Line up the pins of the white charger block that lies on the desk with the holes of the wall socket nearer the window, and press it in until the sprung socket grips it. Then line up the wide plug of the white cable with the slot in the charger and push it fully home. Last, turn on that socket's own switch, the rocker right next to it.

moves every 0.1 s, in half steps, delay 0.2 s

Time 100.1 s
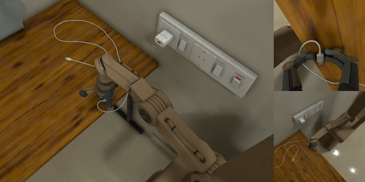C559 R481733380494600500457498590021t500482607i510518609m490518608e520670341

hold
Rm500501502
Rt500500502i500497500m500498501
Rt500503501i500495500m500496501
hold
Rt500503501i500495500m500496501
Ri500495500m500496501
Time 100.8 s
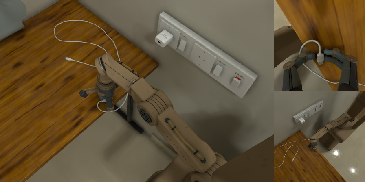C559 R482733380494600500457498590016t500484607i510515609m490515608e520669341

Rt500502501i500495500m500496501
Rt500498501i500495500m500496501
Rt500501499i500499499m500499500
Rt500506497i500496497m500496498
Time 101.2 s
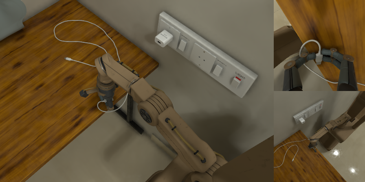C559 R482733380494600500457498590011t500485608i510510609m490512609e520669341

Rt500513493i500491494m500490495
R501504501499500501500t500513493i500490494
Rt500511494i500491495
Rt500511494m500489496
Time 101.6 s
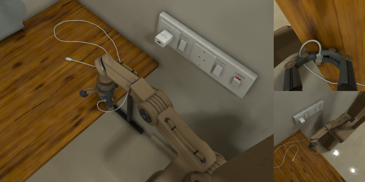C559 R482733380494600500457498590007t500488606i510507607m490511607e520669341

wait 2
R500500503
R500492503e499494501
R501478501e500476500
R500464500e500466500
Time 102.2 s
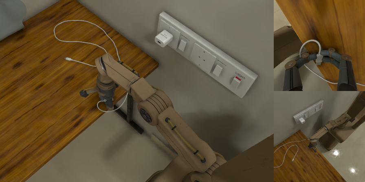C559 R482733380494600500457498590006t500488607i510507607m490511608e520669341

R500452500t500512493i500491495m500488494e500462500
R501458501e500462500
R501466501e500464500
R501464501e500464500
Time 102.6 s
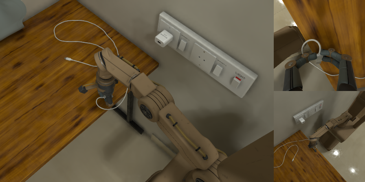C559 R481724380494600500457498590006t500489607i510507607m490511609e520660341

R501464501e500464500
R501464501e500464500
R501464501e500466500
R501468501e500468500
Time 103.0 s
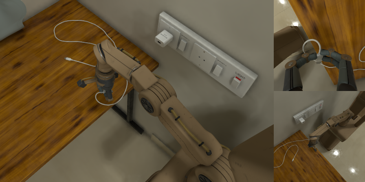C559 R481716380494600499457498590006t500489607i510507607m490511609e520652341

R501470501e500468500
R501466501e500466500
R501466501e500466500
R501466501e500468500
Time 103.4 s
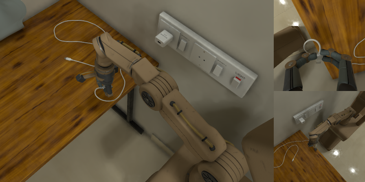C559 R482709380494600499457498590006t500489607i510507607m490511609e520645341

R500468500e500468500
R500468500e499468501
R501468501e499466501
R501470501e499466501
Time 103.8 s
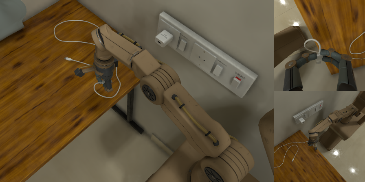C559 R481701380494600499457498590006t500489607i510507607m490511609e520638341

R501480501e499472501
hold
hold
hold
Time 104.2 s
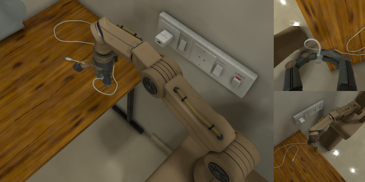C559 R481696380494600499457498590006t500489607i510507607m490511609e520632341

hold
R504496504500498500500
R520490511506492500500
R543482518513484498500
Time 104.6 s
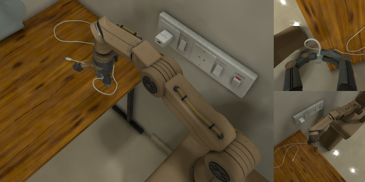C559 R482696381494600499456498590006t500489607i510507607m490511609e520632341

R566470526518474495500
R583462534522466493500
R592458539524460492500
R594458540525460491500
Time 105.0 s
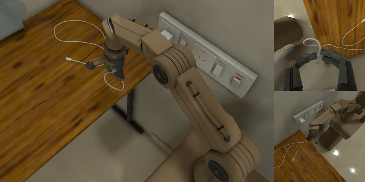C559 R495690386495599512440488579006t500489607i510507607m490511609e528617339

R589464545521466489500
R582472546515472490500
R564484543510482493500
R541494535
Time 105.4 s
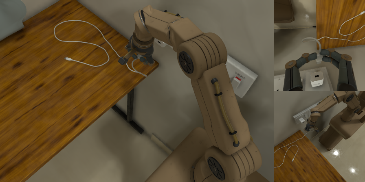C559 R514682396496597526421481558006t500489607i510507607m490511609e538607337

R519498520
R506500508501500499500
R501500501
hold
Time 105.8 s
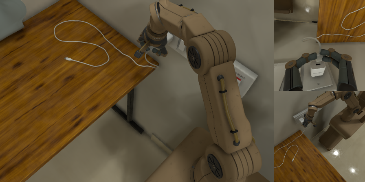C559 R520681401496596528419481555006t500489607i510507607m490511609e541608339

hold
hold
hold
hold
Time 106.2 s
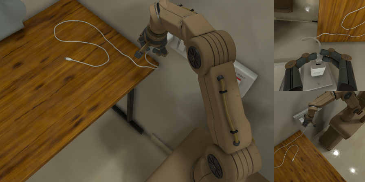C559 R520681400497596528419481555006t500489607i510507607m490511609e541608339

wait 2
R503502506
R506504508500500503500
R507504510
R507502507
R506500505
R505500507
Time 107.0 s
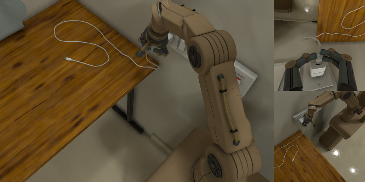C559 R521682402495596528419480555006t500489607i510507607m490511609e541608340

R503500506
R504500504
hold
hold
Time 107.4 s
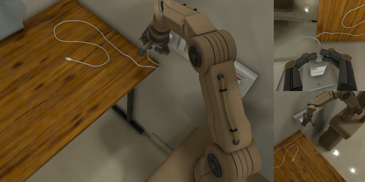C559 R522682403495596528419480555006t500489607i510507607m490511609e542609340

R505500507
R507500510
R510500510
R512500514
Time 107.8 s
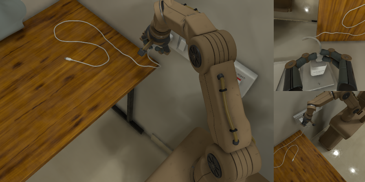C559 R522682403496596528419480555006t500489607i510507607m490511609e542609341

R512500514
R512500514500498500500
R512500514
R512500514500500500500
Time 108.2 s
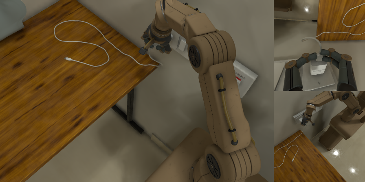C559 R523682404496596528419480555006t500489607i510507607m490511609e542610342

hold
hold
hold
R504500504t500511493i500492496m500488494
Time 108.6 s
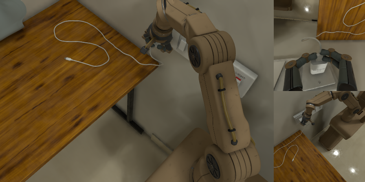C559 R524682405496596528419481555006t500489607i510507607m490511609e543611342

R501500501t500504497i500499499m500495497
R501500501t500495501i500509501m500504499
R501500501t500490501i500513501m500508500
Rt500490501i500512501m500509500
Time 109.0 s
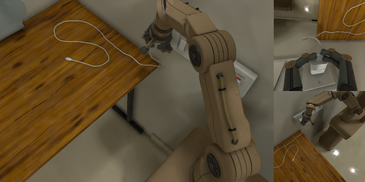C559 R524682405496596528419480555009t500487607i510509608m490513609e543610342

Ri500510501
Rt500498501i500504501m500503501
Ri500501500
Rt500501500i500499500m500499500
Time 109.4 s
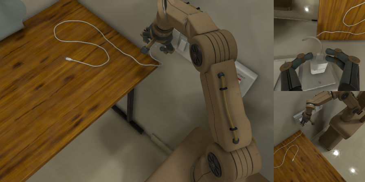C559 R524682405496596528419480555029t500478608i510522609m490521609e543610342

hold
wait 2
R498480496499502499500t500494500i500505500m500506500
R500464489498504496500t500488501i500511501m500512501
R518470481501508487500t500488502i500511502m500512502
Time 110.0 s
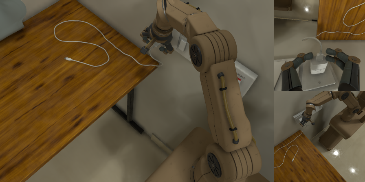C559 R524680404496596527419481556029t500478608i510522609m490521609e542609341

R537486474501514479500m500508502
R551502471500518473500
R560514474503518473500t500499501
R564526478505514474500
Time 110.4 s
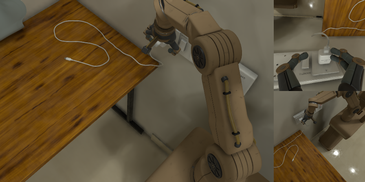C559 R531676399512595528423491563051t500466610i510532611m490532611e542605336

R566534479505510480500
R553536487502506489500
R535530494
R517518499
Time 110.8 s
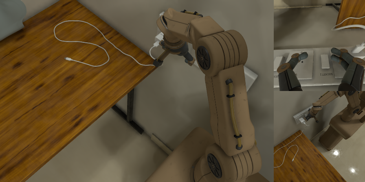C559 R544683395527591530427499568052t500466611i510532611m490533611e544603335

hold
hold
hold
R506500505500502500500
R510500510
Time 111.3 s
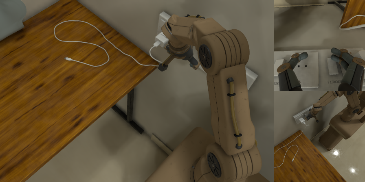C559 R546685394528591530427500569052t500466611i510532611m490533611e545603336

R510500510
R507500507499500499500
R505500507
R505502507
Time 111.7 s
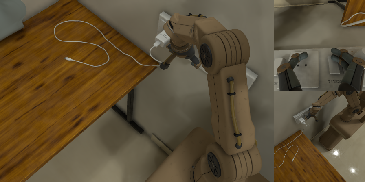C559 R548685396528591529428500569052t500466611i510532611m490533611e545604337

hold
R503500503
hold
hold
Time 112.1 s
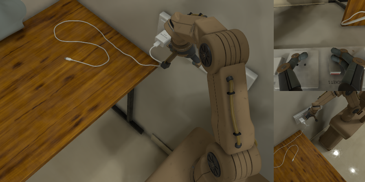C559 R549685396529591529428501569052t500466611i510532611m490533611e546604337

R488492489
R473482473501500501500m500499500
R460464461
R450448457
R439442468
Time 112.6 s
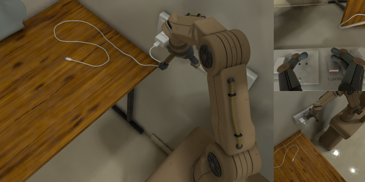C559 R545682392528591530428500569052t500466611i510532611m490533611e544600332

R429444486
R422452502
R423462510
R437472512
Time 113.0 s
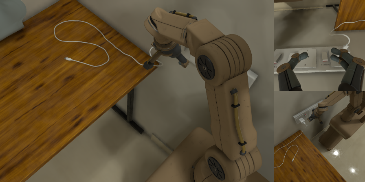C559 R528668387528591530428500569052t500466611i510532611m490532611e539599327

R456482509
R477492504
R494498503
hold
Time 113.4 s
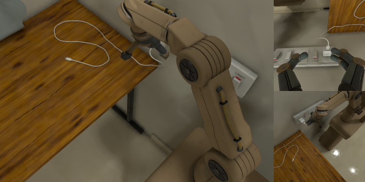C559 R518664388528591529428500569052t500466611i510532611m490532611e534603330

hold
hold
hold
hold
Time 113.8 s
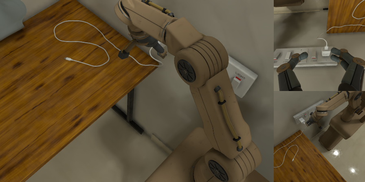C559 R518664388528591530428500569052t500466611i510532611m490532611e534603330

hold
hold
hold
hold
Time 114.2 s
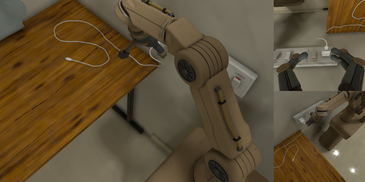C559 R518664388528591530428500569052t500466611i510532611m490532611e534603330

hold
hold
hold
hold
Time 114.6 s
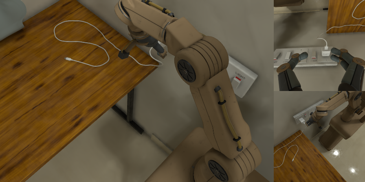C559 R518664388528591530428500569052t500466611i510532611m490532611e534603330

done
